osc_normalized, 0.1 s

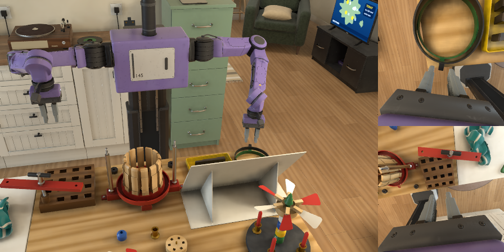R 423 -411 332, 0 0 -100, -1 -100 0, 26. L 341 424 61, 10 -3 -99, -28 -96 0, 34. Base. Camera 1557 -207 1019, -80 22 -56, 24 97 3

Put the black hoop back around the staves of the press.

[0.000, 0.000, 0.000, 0.000, 0.000, 0.000, 0.45, -0.001, 0.001, -0.048, 0.000, 0.001, -0.006, 0.27, 0.000, 0.000, 0.000]
